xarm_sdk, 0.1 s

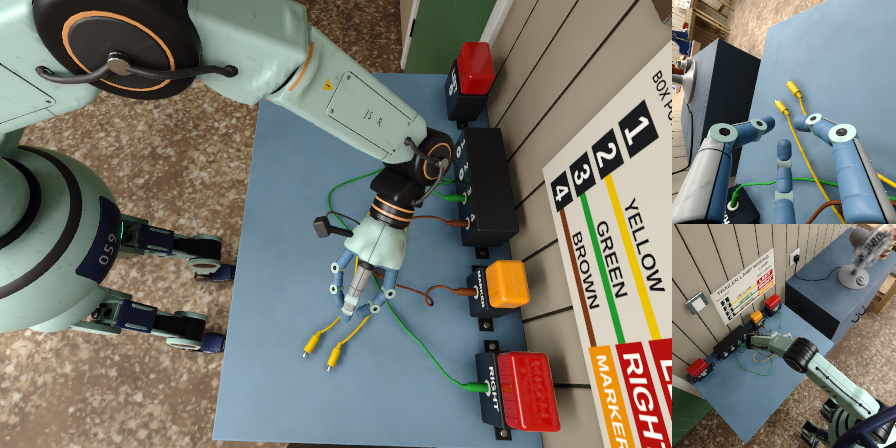R 512 -114 62, -32 -73 -61, 25 56 -79, 26, tips 0 -21 147, 18 10 147, -18 11 147. Base. Camera 491 -214 628, -1 39 -92, 100 3 0
arm.set_servo_cartesian([511.9, -113.6, 62.3, -127.5, 0.1, 156.2])
arm.set_gripper_position(154)
arm.move_thumb(0.0, -20.6, 147.0)
arm.move_index(18.2, 10.4, 146.9)
arm.move_middle(-18.0, 10.9, 146.9)
base.move(0.0, 0.0, 0.0)

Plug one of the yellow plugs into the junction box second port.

arm.set_servo_cartesian([511.8, -113.1, 62.4, -127.4, 0.1, 156.2])
arm.set_gripper_position(156)
arm.move_index(18.2, 10.3, 147.0)
arm.move_middle(-17.9, 10.9, 146.9)
base.move(0.0, -17.1, 0.0)
